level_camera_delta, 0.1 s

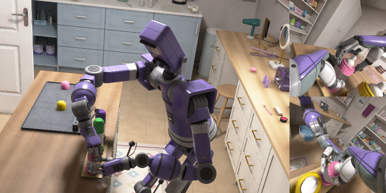R -127 1055 1424, -1 100 1, 58 1 -82, 47, tips 14 15 124, 24 78 125, 6 77 125, -10 40 61. L -123 1098 1421, -82 31 49, 51 0 86, 49, tips 15 -14 124, 24 -78 125, 6 -78 125, -10 -43 56. Base. Camera 1155, 5 46 89, 99 -10 0

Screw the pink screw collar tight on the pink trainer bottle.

R500500500499540500485t502520497i499489498m500490498r500500498 L500500500500500500485t502464490i498519496m499518495r500500500 B500500500
